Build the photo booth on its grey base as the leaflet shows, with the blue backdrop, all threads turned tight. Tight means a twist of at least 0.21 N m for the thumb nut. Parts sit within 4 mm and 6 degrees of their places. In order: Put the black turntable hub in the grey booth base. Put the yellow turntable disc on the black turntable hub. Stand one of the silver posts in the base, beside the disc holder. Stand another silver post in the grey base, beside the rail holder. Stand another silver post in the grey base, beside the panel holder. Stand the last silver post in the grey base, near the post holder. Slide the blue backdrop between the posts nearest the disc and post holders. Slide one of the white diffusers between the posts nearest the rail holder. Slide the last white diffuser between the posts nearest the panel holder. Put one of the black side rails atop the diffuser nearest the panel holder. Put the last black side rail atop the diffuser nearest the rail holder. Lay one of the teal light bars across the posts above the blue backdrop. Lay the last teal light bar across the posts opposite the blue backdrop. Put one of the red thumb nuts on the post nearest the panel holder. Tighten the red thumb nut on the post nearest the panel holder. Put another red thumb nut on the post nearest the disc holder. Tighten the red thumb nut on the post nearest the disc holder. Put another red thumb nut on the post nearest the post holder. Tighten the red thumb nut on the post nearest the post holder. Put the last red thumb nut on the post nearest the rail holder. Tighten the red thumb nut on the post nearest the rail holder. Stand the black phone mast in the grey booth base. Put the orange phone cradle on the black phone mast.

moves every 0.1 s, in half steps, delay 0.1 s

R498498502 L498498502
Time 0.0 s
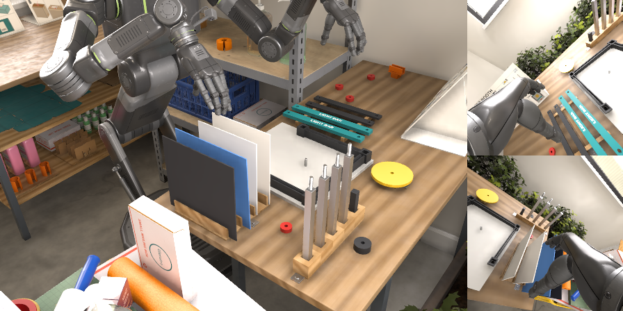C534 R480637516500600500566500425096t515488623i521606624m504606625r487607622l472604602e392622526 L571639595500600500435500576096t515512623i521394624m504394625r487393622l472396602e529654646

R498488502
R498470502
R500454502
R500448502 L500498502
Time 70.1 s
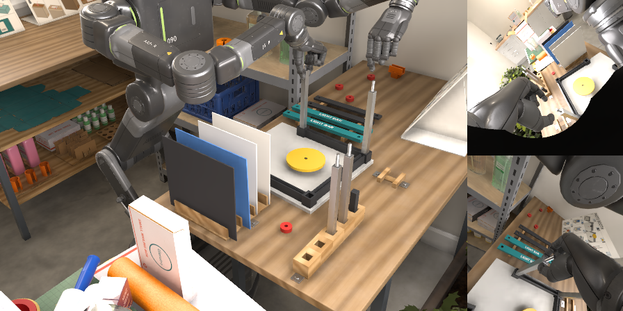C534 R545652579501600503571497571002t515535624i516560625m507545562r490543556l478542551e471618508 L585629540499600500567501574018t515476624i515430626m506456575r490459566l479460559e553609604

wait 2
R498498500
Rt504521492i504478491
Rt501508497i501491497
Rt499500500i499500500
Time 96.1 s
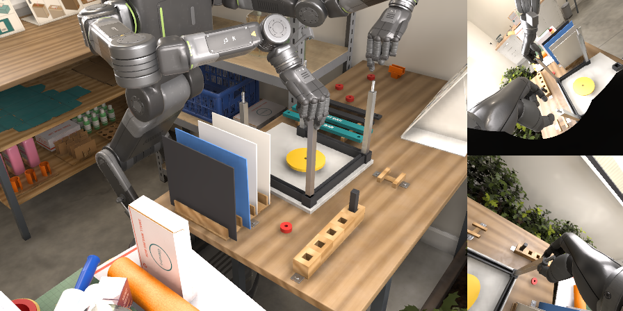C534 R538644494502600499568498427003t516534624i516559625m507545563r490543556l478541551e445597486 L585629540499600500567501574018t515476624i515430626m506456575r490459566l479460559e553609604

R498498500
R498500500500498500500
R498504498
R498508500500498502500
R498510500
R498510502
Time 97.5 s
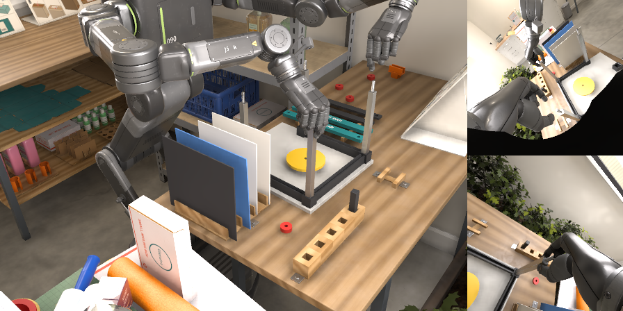C534 R539649494502600499569498428003t516534624i516559625m507545563r490543556l478541551e445600486 L585629540499600500567501574018t515476624i515430626m506456575r490459566l479460559e553609604

R498510502
R498510502
R498508502e500500500
hold
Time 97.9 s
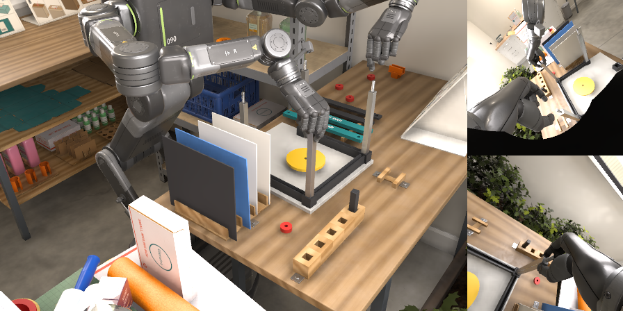C534 R539652494502600499569498428003t516534624i516559625m507545563r490543556l478541551e445601486 L585629540499600500567501574018t515476624i515430626m506456575r490459566l479460559e553609604

R498498500500500500500
hold
hold
hold
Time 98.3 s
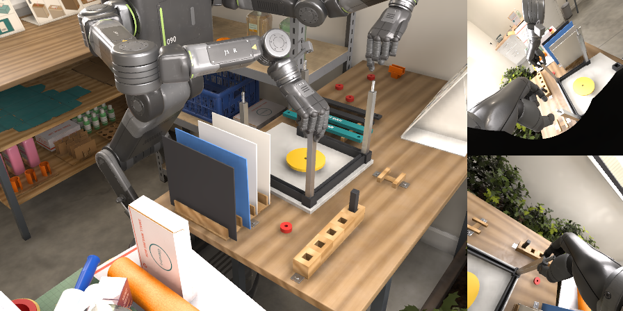C534 R539652494502600499569498428003t516534624i516559625m507545563r490543556l478541551e445601486 L585629540499600500567501574018t515476624i515430626m506456575r490459566l479460559e553609604

Rt505527488
hold
Rt504522491i503479491
Rt501509497i501492497
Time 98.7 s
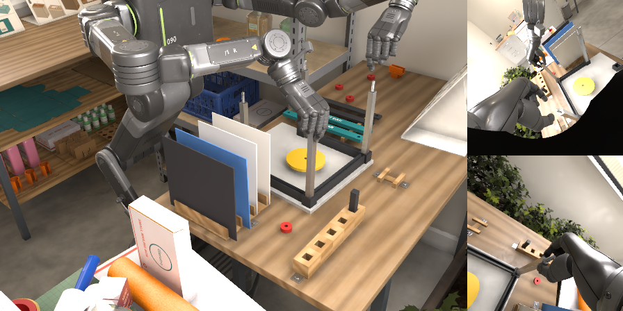C534 R539652494502600499569498428003t516534624i516559625m507545563r490543556l478541551e445601486 L585629540499600500567501574018t515476624i515430626m506456575r490459566l479460559e553610604

Rt500499500i501500500
Rt500499500i501501500
Rt500498500i500501500
Rt500498500i500502500
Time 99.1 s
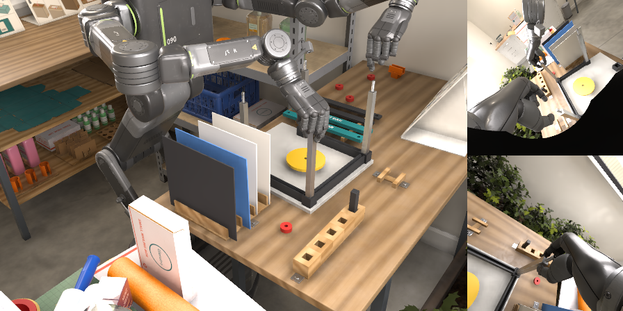C534 R539652494502600499569498428006t516532624i516561625m507545563r490543556l478541551e445601486 L585629540499600500567501574018t515476624i515430626m506456575r490459566l479460559e553610604

Rt500495500i500505500m500500501r500500501l500500501
Rt499494500i499507500m500498504r500499502
Ri499505500m500500506r500498506l501498505
Rt499498500i499502500m500500506r500499504l501499503
Rm500500503l501497504
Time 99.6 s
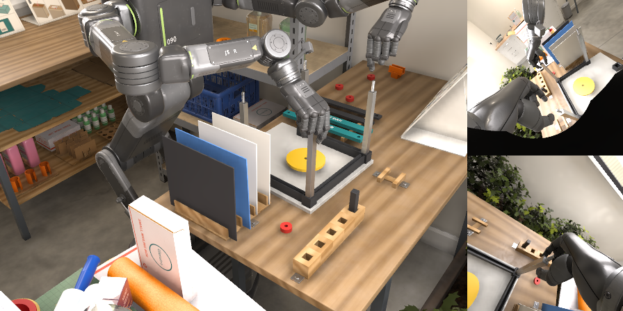C534 R539652494502600499569498428015t515526624i516568625m507544567r490541559l478541553e445601486 L585629540499600500567501574018t515476624i515430626m506456575r490459566l479460559e553610604

Rm500500502r500500502l501498503
Rm499500502
Rr500500502
Rm500500502r500500502l500501501
Rm500500502r500500502
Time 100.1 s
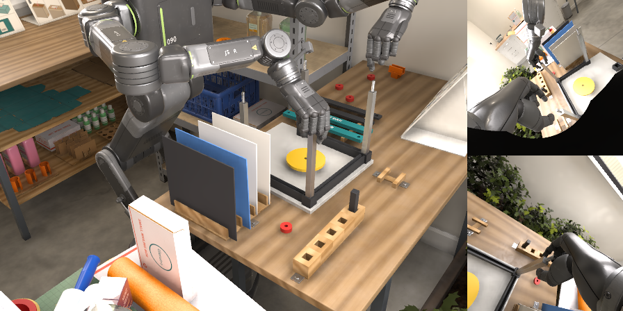C534 R539652494502600499569498428015t515526624i515568626m506544572r490541564l479538558e445601486 L585629540499600500567501574018t515476624i515430626m506456575r490459566l479460559e553610604

R498486502t500498500i500502500m500500502r500500502l500501501
R498462502
R498438502m500500501r500499501l500500501
R498424500
R498424500
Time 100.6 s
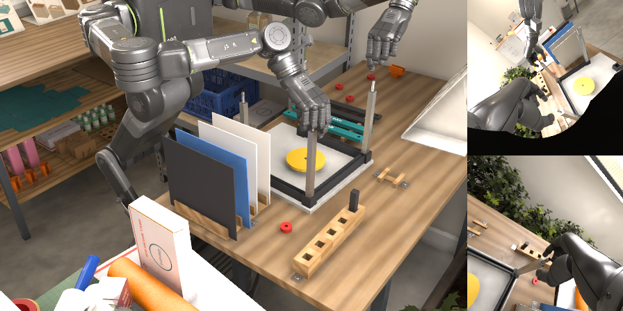C534 R539646494502600499569498428018t515524624i515570626m506544574r490541566l479539559e445598486 L585629540499600500567501574018t515476624i515430626m506456575r490459566l479460559e553610604

R498436502
R498458502
R498480502
hold
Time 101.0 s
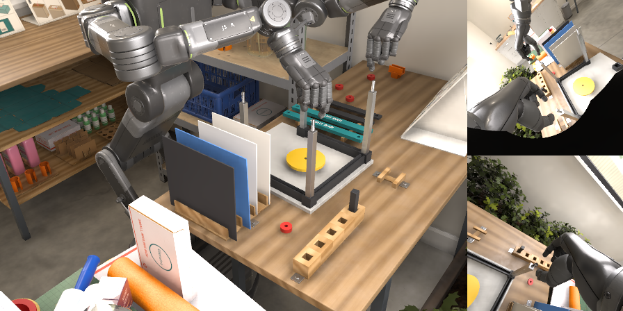C534 R538634494502600499569498428018t515524624i515570626m506544574r490540566l478539560e445593486 L585629540499600500567501574018t515476624i515430626m506456575r490459566l479460559e553610604

R498498502
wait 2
Rt500497501i500505501m500500504
Rt500487502i500514502m499503520
Rt500475501i504526501m498524542
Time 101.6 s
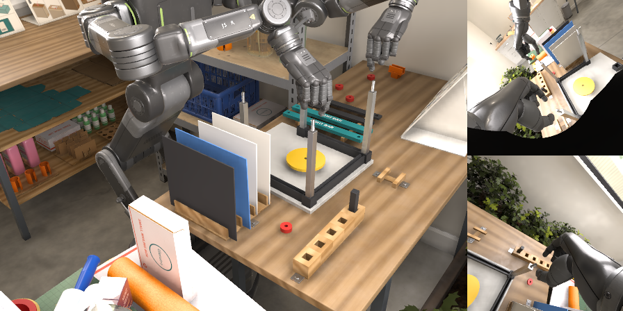C534 R538633494502600499569498428020t515523624i515571626m506544575r490540566l478539560e445593486 L585629540499600500567501574018t515476624i515430626m506456575r490459566l479460559e553610604

Rt500471499i506525499m498546545
Rt500477497i506520497m501557528
Ri505510497m502534508
Rm502519499
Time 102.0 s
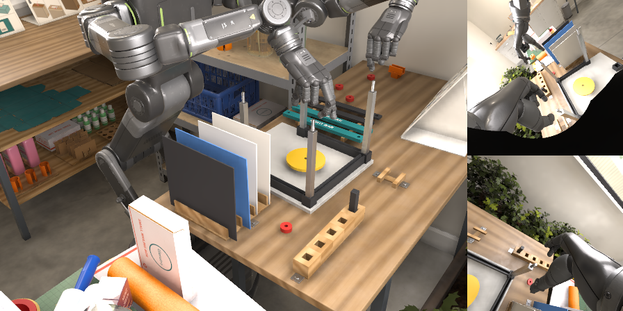C534 R538633494502600499569498428087t515492624i521601626m504587626r490540566l478539560e445593486 L585629540499600500567501574018t515476624i515430626m506456575r490459566l479460559e553610604

hold
hold
hold
R488498500500490500500t500509501i500491501m500495500
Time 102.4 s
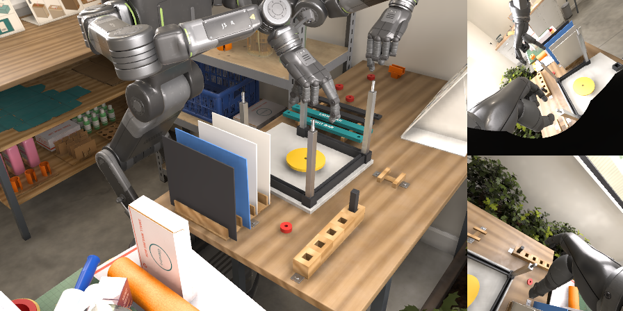C534 R538633494502600499569498428096t515488623i524606624m506606625r490540566l478539560e445593486 L585629540499600500567501574018t515476624i515430626m506456575r490459566l479460559e553610604

R474500501500480500500t500515501i500486501m500489500
R460502499500472498500t500515501i500485501m500488500
R454502500498466498500t500513500i500487500m500488500
R450502499498462498500t500513500i500487500m500488500
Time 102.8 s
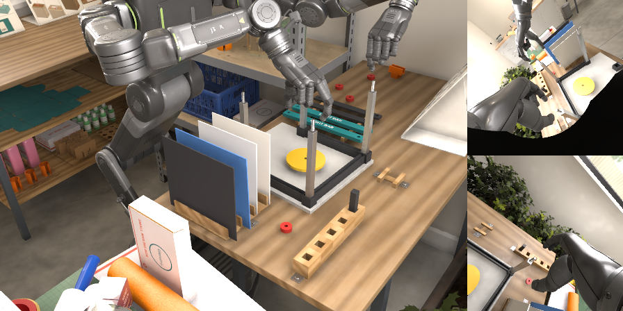C534 R533634493503600499578497438074t515503624i524590625m506594625r490540566l478539560e439594484 L585629540499600500567501574018t515476624i515430626m506456575r490459566l479460559e553610604

R450502499500460498500t500514500i500488500m500488500
R450504499500462498500t500512500i500488500m500488500e434508483
R450504499500462498500t500510500i500488500m500488500
R450502499500460498500t500509500i500489500m500488500
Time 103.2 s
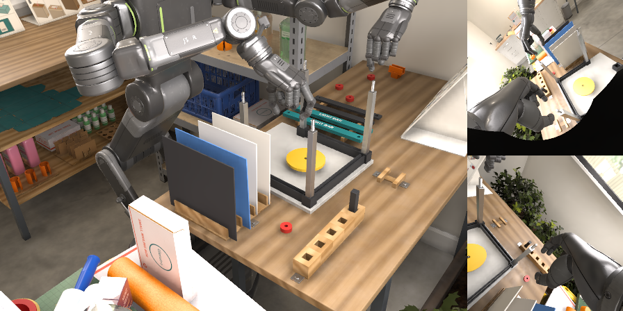C534 R524634493504600499592496461042t515519624i524574625m506579625r490540566l478539560e426597479 L585629540499600500567501574018t515476624i515430626m506456575r490459566l479460559e553609604

R450506499500460498500t500508500i500495500m500489500
R452502500500462498500t500502500i500497500m500495500
R452504500500462498500t500503500m500496500
R449504501500460498500t501505499i500496499m500498499r500500499l500500499
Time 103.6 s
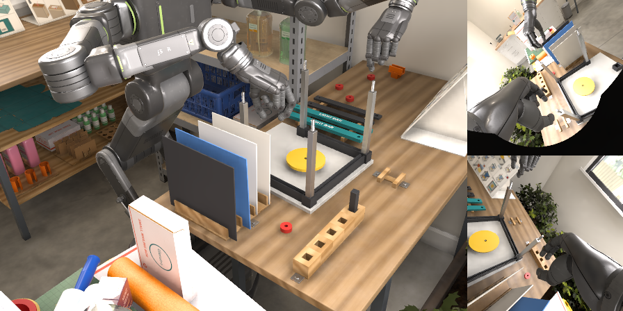C534 R514636493506600500599494487025t515526624i524566625m506567625r490540566l478539560e413599478 L585629540499600500567501574018t515476624i515430626m506456575r490459566l479460559e553609604

R449502501500460498500t500501500i500499500m500498500r500501500l501500500
R450502499500460498500t501505499i500498499m500498499
R452504500500462498500t500499500i500502500m500500501
R452504500500462498500
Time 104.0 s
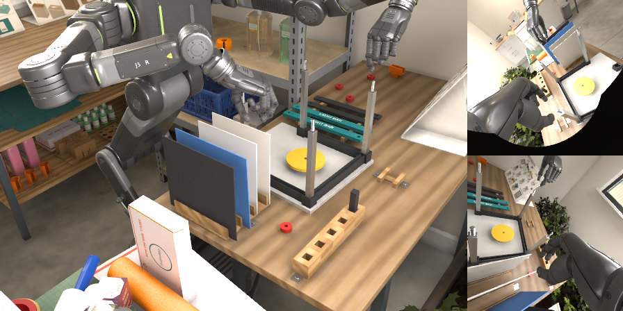C534 R504637493507600502599493514019t515530624i524563625m506565625r490541566l479539560e402602478 L585629540499600500567501574018t515476624i515430626m506456575r490459566l479460559e553609604

R451504502500460498500
R452504500500460498500r500499500
R452504500500462500500
R452504500500462500500
